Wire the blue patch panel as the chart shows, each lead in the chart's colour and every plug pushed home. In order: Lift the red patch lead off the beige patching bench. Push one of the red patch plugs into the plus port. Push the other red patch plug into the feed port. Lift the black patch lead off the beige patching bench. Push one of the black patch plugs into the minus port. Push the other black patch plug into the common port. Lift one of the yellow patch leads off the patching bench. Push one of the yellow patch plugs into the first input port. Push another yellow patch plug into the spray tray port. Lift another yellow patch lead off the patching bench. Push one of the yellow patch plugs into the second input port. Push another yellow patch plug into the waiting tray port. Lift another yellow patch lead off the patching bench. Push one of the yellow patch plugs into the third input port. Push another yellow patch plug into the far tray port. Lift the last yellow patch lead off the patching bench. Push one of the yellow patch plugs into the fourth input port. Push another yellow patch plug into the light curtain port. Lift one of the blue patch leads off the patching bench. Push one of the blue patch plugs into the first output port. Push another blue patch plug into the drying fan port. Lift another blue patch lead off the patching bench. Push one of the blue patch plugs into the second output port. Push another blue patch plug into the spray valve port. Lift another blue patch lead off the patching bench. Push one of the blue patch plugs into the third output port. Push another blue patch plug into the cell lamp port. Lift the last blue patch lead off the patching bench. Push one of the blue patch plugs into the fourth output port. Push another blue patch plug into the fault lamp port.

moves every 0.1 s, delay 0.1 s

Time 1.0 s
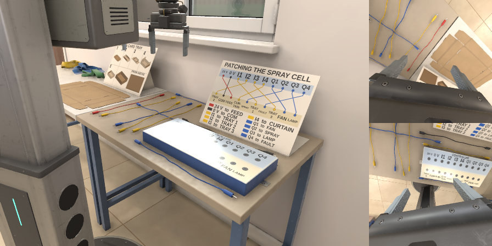C524 R488538478500600500594500465110e545449473 L416546568500600500406500535110e363467543

hold
B496500501
B485500504
B470500509
B456499514
B446499517
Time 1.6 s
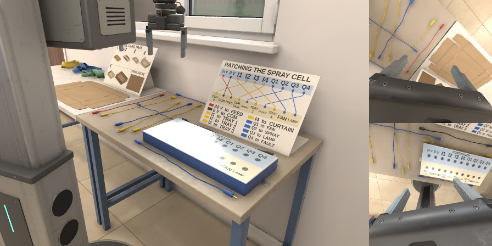C524 R485539473500600499594500467110e542449469 L411547562500600499406500533110e359467537

B440499518
B438499517
B440499518
B446499516
B458499512
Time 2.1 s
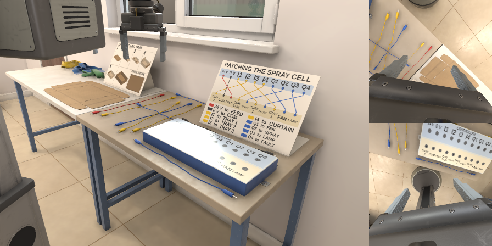C524 R470538446500600500596500473110e528449448 L391546530500600500404500527110e342467504

B470500508
B485500503
B496500495
B503500483
B505500467
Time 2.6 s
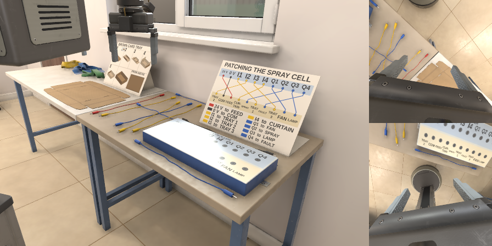C524 R466538437500600500597500474110e523449438 L386546520500600500403500526110e335467490

R502500500 L502500500 B506500453
L503498497 B507500440
B508499431
R501500498 B508499425
R501501500 B508499424
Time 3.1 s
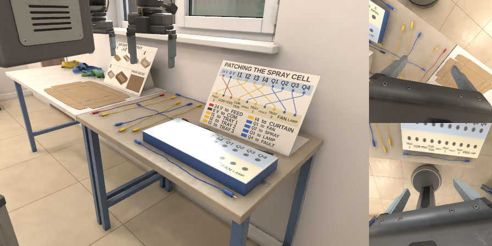C524 R481538426500600500589500455110e536449419 L420546524500600500411500545110e360467503

B508499426
B508499431
B507500438
B506500449
B505500463
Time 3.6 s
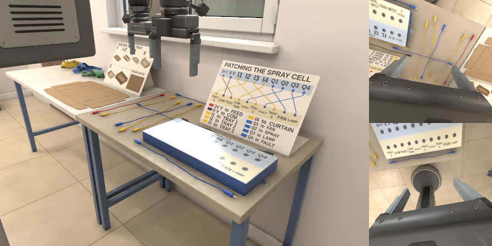C524 R497538408500600500575500434110e548449383 L463546518500600500425500566110e404467514

L498500501 B503500478
R498499502
L497500502
R498499501
hold
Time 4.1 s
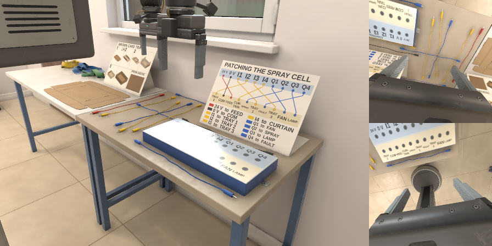C524 R499538406500600500572500431110e549449378 L469546517500600500428500569110e410467515

hold
hold
hold
hold
hold
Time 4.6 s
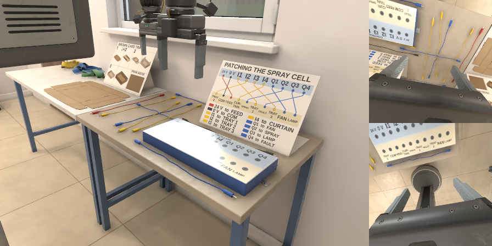C524 R499538406500600500572500431110e549449379 L469546517500600500428500569110e410467515

hold
R500500501500502500500
R499501502500506501500
R497501504500509502500
R496502506501512503500
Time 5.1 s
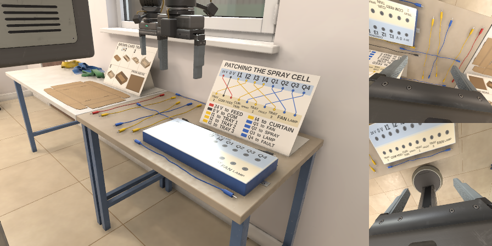C524 R498538407499600500567501426110e549450379 L469546517500600500428500569110e410467515

R495502507501516503500
R495503509501519504500
R494503510500522505500
R493503512500525505500
R493503513499529506500
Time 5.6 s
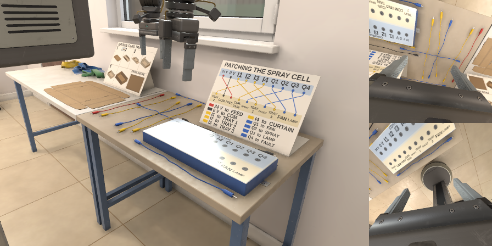C524 R496540411493600502542505409110e550452379 L469546517500600500428500569110e410467515

R493503515499531507500e502506499
R493504517499534507500
R493504518498536508500
R493504519497538509500
R494504521496540510500e503511499
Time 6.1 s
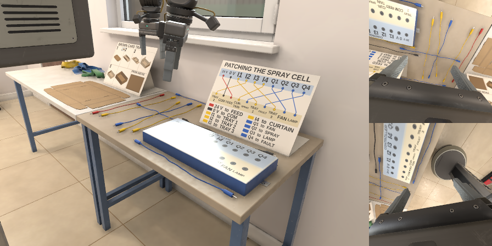C524 R492542420482598507476502403110e551458379 L469546517500600500428500569110e410467515

R495504522495543510500e501511501
R496504522494544511500e504511498
R496504523494545512500e502512499
R498505524493545512500e503514499
R500505525491546513500e502515500
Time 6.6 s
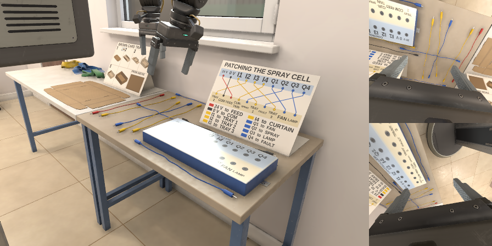C524 R490544431472595514420485441110e552463379 L469546517500600500428500569110e410467515

R501505525490547514500e504514498
R503505525490547515500e503514497
R504505524490547515500e504515496
R505505524489546516500e503515497
R506506524488545517500e503514498
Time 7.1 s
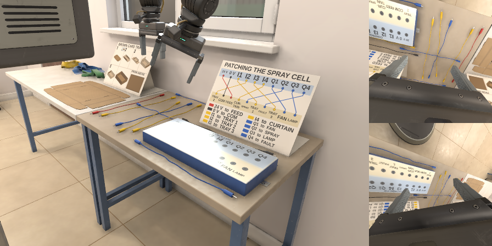C524 R491547443464590524412458522110e553470379 L469546517500600500428500569110e410467515

R508506524488545517500e501514498 Le500499500
R510506523488543517500e502514498
R511507521488542517500e501513498 Le500500500
R511507520488540518500e501513498
R512507519488539518500e501512499
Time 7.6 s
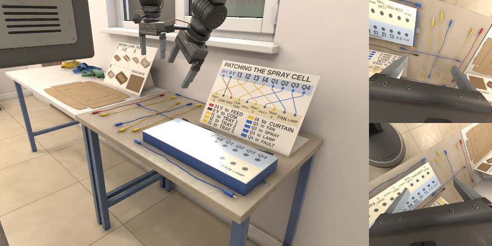C524 R496550456459584536476452584110e554478378 L469546517500600500428500569110e410467515

R513507517489537517500e501512497
R513507516489535516500e500512498
R513506515490532516500e500509499
R512507513491529515500e500509499
R512507511492527514500e501510496
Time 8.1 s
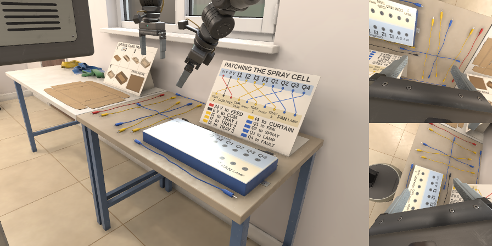C524 R502554463459580544535470589110e554483377 L469547517500600500428500569110e410466515

R512505511493525513500e500510498
R511506509494522512500e500508499
R510505508494519511500e500506498
R509504506495516509500e500505499
R507502505496513507500e500504499
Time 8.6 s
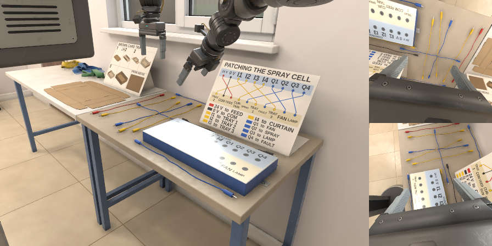C524 R508557468461577550572491569110e554487376 L469546517500600500428500569110e410467515

R505503503497511506500e500504499
R504503502498508504500
R502501501499504502500
hold
R500500500
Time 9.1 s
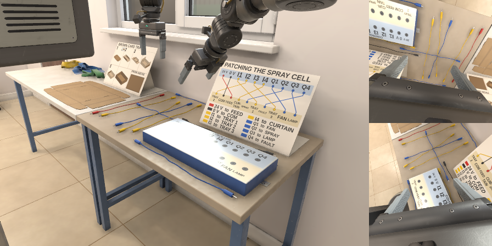C524 R510558470462577552581500558110e554489376 L469546517500600500428500569110e410467515

R500500500500500500500
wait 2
R498503503500499500493 L499500501500502500500
R496508506500498500475 L497500502501505500500e496496501
R493515511500496500500 L493501505502509500500e494490501
R491521515500495500470 L491501507502513500500e492485501
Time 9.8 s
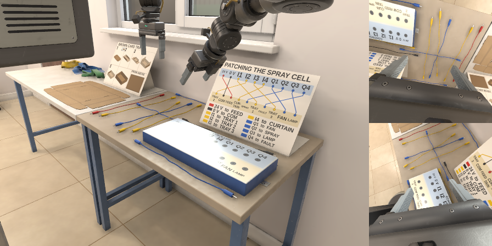C524 R509561472461577551579500561085e552491379 L467547518500600501433499574110e409465515

R488527520500494500500 L489501509502516500500e490482501
R486530522500493500472 L487502510503519500500e491480500
R487528521500493500500 L486502511503520500500e489480500
R488525519500494500490 L486501511503520500500e489483500
R492518513500495499500 L487501510503519500500e487490502
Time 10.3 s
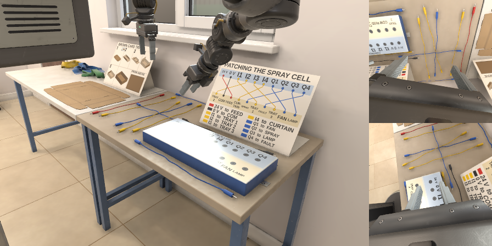C524 R503573482455576546572501569037e544497390 L462547523501600505457496590110e405457515

R495512508 L487501509503519500500e487495503
R498505504 L487501510503520500500e485497504
R499502501501500500500 L486501510504520500500e484497504
L487501510504520500500e485496503
R500500499500500500500 L487502510503520500500
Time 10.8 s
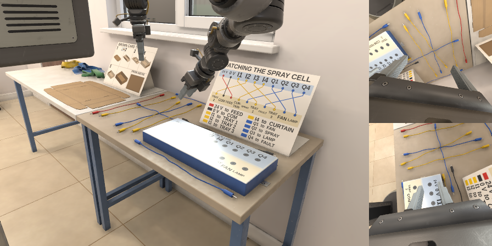C524 R501578485454576545570500572036e539500395 L454548529504599511494489599110e396453517

L487502510503520500500
L487502510503519500500
L487501510503519500500e480506505
R500499500 L487501510503520500500e479507505
L487502510503520500500e479505504
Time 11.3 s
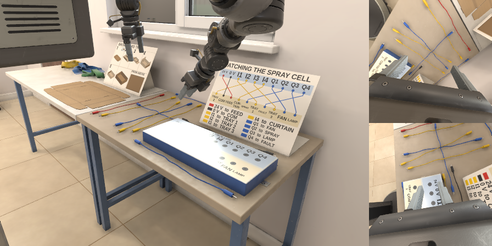C524 R501578485454577545570500572036e539500395 L448549534508599514528484595110e387455519

L487502510503520500500
L487502510503520500500
L487501510503519500500e479506503
L487501509503519500500e478509503
L487502509504519500500
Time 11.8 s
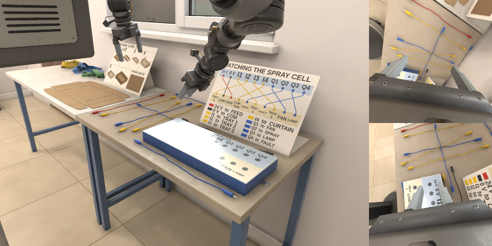C524 R501578485454577545570500572036e539500395 L442550538513598515556480580110e379456520

L487503510504520500500
L487503510503520500500e479510501
L487503509503520500500e479511501
L487503509503520500500
L488503509503520500500
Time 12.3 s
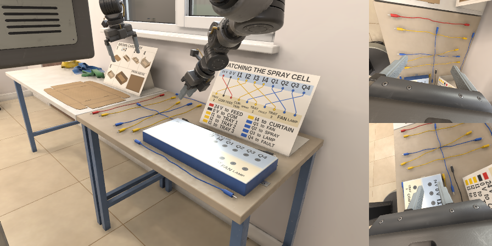C524 R501578485454577545570500572036e539500395 L435552544519597515583476551110e366461521

L487504509503520500497
L487504509503520501500
L487505509502519501500
L487506509502519501500
L487508509502520501495e486509499
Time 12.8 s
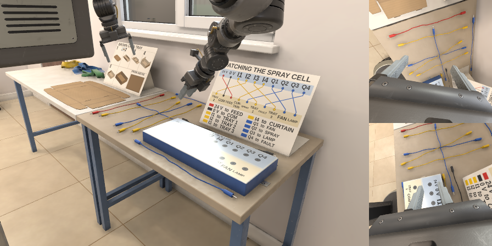C524 R501578485454577545570500572036e539500395 L428554548522597512595476519107e359463520

L487508509503520501500e488509499
L486509509503520501496
L487510508502520501500
L487512508502520502494
L487513508502519502500
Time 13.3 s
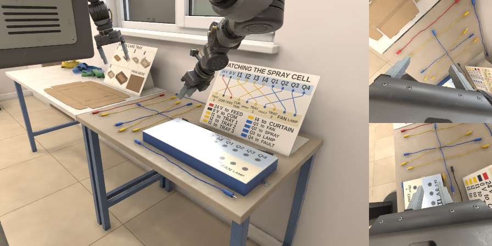C524 R501578485454577545570500572036e539500395 L422559552524597508596477486092e356466520

L487516509502520503492e500508501
L486520509502520504500e503514502
L486523508502519504487e506515502
L486528507501518505500e510516503
L487534507501518507482e517521504
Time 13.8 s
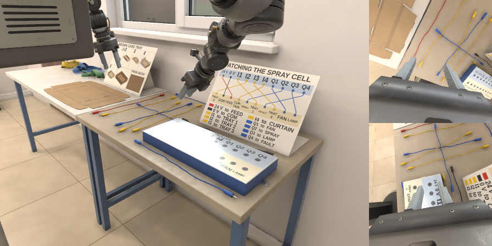C524 R501578485454577545570500572036e539500395 L415568557520598503587483454071e357471521

L489541506501516509500
L491546505501513509481
L493544504500509509500e531529501
L494541502500506509493e529530498
L496531500501504507500
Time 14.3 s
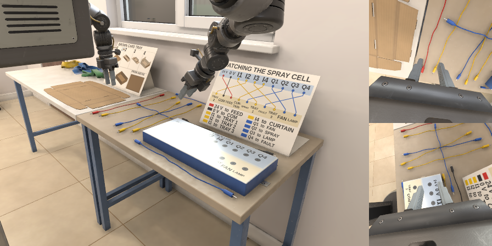C524 R501578485454577545570500571036e539500395 L410592560504600499575497434032e373487522

L498520500501502504500
L499509500
L500503500500500501500
hold
hold
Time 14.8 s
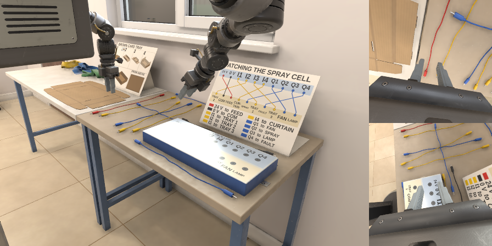C524 R501578485454577545570500572036e539500395 L409597560500600500574500432032e377491521

hold
L501504501500500500503
R500500500 L501510501500499500497
L502519502
L503525504500498500492
L504530505500498500500
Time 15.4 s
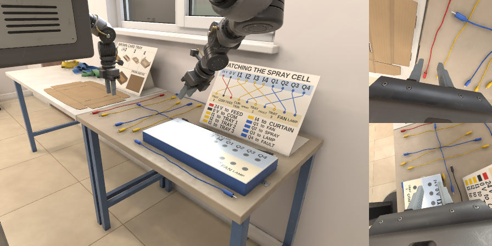C524 R501578485454577545570500572036e539500396 L410601560500600500574500433030e380494521

L504532505501497499500
L503529504
L502523502
L502517501
L501512501500499500503
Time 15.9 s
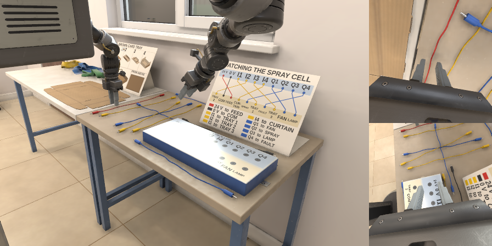C524 R501578485454577545570500572036e539500396 L411616562500600500577500436027e390508516

L500508501
L500505501
L500503500500500500496
hold
hold
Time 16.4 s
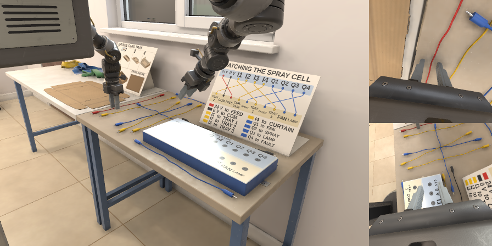C524 R501578485454577545570500572036e539500396 L412620563500600500577500436026e394514513

hold
hold
hold
L500501500500500500474
hold
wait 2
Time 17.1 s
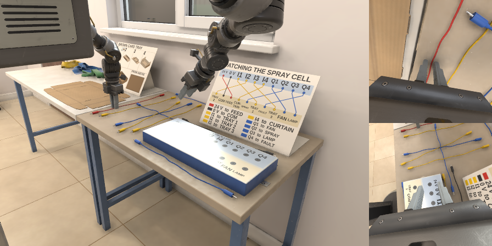C524 R501578485454577545570500572036e539500396 L412620563500600500577500436008e394514512

hold
hold
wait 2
L500497500
L501491501
L503481503
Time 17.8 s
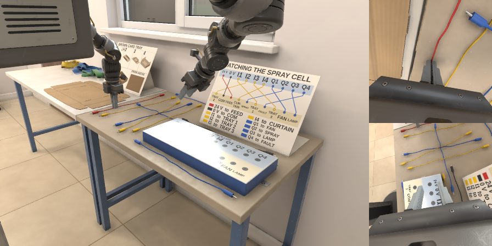C524 R501578485454577545570500572036e539500396 L412619563500600500577500436002e394513513

L506471506
L510460510500500499500
L515453512500500497500
L519448513500500495500
L521446512500499493500
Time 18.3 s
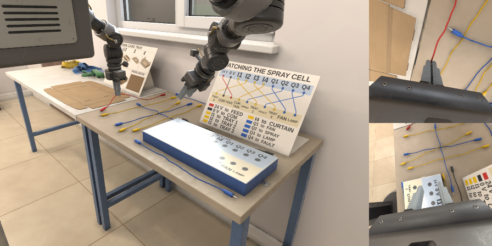C524 R501578485454577545570500572036e539500396 L417601567503600501577498436002e391500518

L522445511500499490500
L525444509500499487500
L527445505500499485500
L530445503500498484500
L533447499500498483500
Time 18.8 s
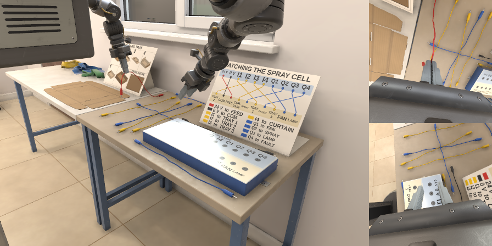C524 R501578485454577545570500572036e539500396 L429573572523597501576483438002e382483522

L536449496500498483500
L537452490500497483500
L538455483499496483500
L537460475498494485500e475491500
L536463468497492487500
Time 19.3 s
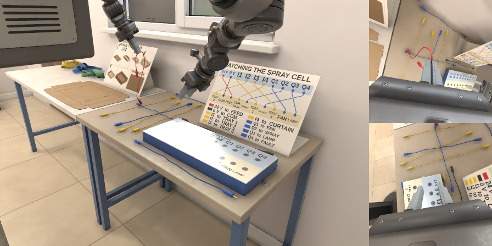C524 R501578485454577545570500572036e539500396 L450547566552585504572459443002e367474522

L534469460496491489500
L531474456496491491500
L529479452495490493500
L528481451494489494500
L527483449493489494500
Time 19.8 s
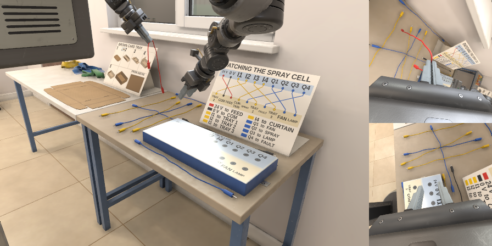C524 R501578485454577545570500572036e539500396 L465534543563577509573445460002e362473522

L526485448493489495500
L526485448494489496500e518494502
L526484448494489496500e525491501
L526484448494490495500e532491501
L525487448494490496500e536490499
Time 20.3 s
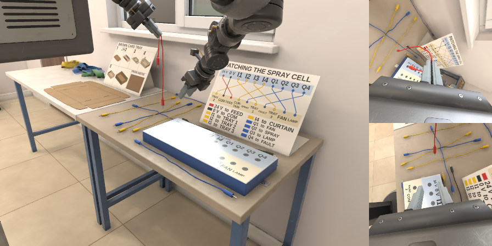C524 R501578485454577545570500572036e539499396 L477527520567573513574436479002e369471522

L526483449494490496500
L525487450494490497500
L524488452495492497500
L522489455497494498500
L518491461498496498500
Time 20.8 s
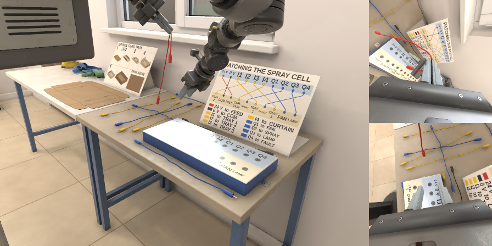C524 R501578485454577545570500572036e539500395 L490520495569570517572430497002e391465520

L515494469499497499500
L510496479
L506498486499499500500
L503499493
hold
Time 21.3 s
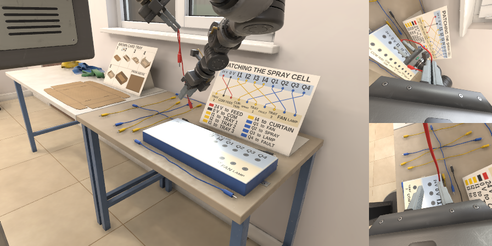C524 R501578485454577545570500572036e539500395 L496518482569570518571429501002e407459515

hold
hold
hold
hold
hold
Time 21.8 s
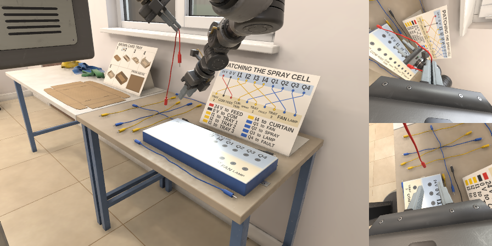C524 R501578485454577545570500572036e539500395 L496517482569570518571429501002e408459515

hold
hold
hold
hold
hold
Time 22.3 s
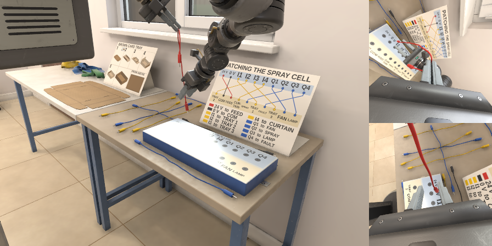C524 R501578485454577545570500572036e539500395 L496517482569570518571429501002e408459515

hold
hold
hold
hold
hold
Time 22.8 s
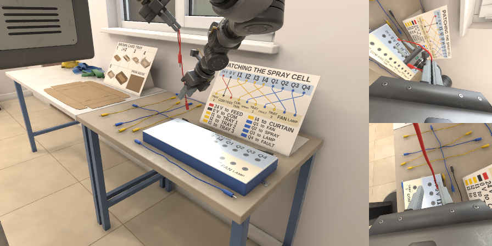C524 R501578485454577545570500572036e539500395 L496517482569570518571429501002e408459515

hold
hold
hold
hold
hold
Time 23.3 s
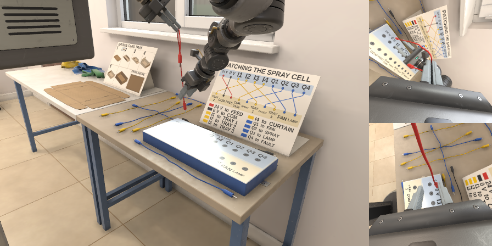C524 R501578485454577545570500572036e539500395 L496517482569570518571429501002e408459515

hold
hold
hold
hold
hold
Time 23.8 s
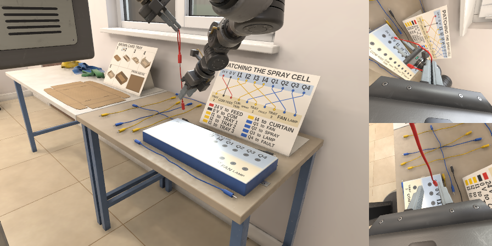C524 R501578485454577545570500572036e539500395 L496517482569570518571429501002e408459515

hold
hold
hold
hold
hold
